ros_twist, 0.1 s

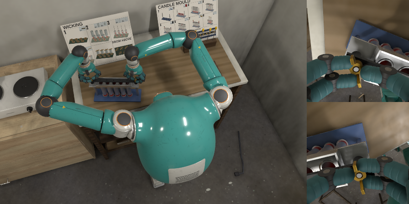R 341 111 1047, 1 1 -100, -48 -88 -1, 4, tips 0 -12 129, 12 7 130, -12 11 131. L 411 347 1051, 0 0 -100, 2 -100 0, 4, tips 0 12 129, 12 -13 131, -12 -7 130. Base. Camera -417 200 2193, 46 -11 -88, -27 -96 -2

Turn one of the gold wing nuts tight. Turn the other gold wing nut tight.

right_twist: {linear: {x: 0.000, y: 0.000, z: 0.000}, angular: {x: 0.00, y: 0.00, z: 0.00}}
right_gripper: {position: 0.000}
right_thumb: {thumb_x: 0.000, thumb_y: 0.000, thumb_z: 0.000}
right_index: {index_x: 0.000, index_y: 0.000, index_z: 0.000}
right_middle: {middle_x: 0.000, middle_y: 0.000, middle_z: 0.000}
left_twist: {linear: {x: 0.000, y: 0.000, z: 0.000}, angular: {x: 0.00, y: 0.00, z: 0.00}}
left_gripper: {position: 0.000}
left_thumb: {thumb_x: 0.000, thumb_y: 0.000, thumb_z: 0.000}
left_index: {index_x: 0.000, index_y: 0.000, index_z: 0.000}
left_middle: {middle_x: 0.000, middle_y: 0.000, middle_z: 0.000}
cmd_vel: {linear: {x: 0.000, y: 0.000}, angular: {z: 0.00}}
